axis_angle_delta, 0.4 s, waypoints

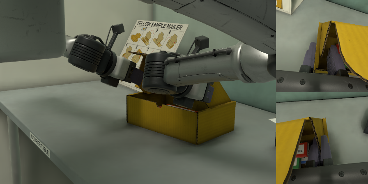R 524 37 116, 91 16 -39, 17 -99 0, 2. L 463 252 130, 89 14 -43, 14 -99 -3, 26. Base. Camera -137 -636 336, 55 80 -23, 82 -57 0

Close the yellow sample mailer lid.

right position: 0.0 0.0 0.0; rotation: 0.59 -0.80 -0.07 0.3; gripper: 0.0
left position: -1.2 4.3 2.2; rotation: 0.46 0.73 -0.51 14.4
base: 0.0 0.0 0.0
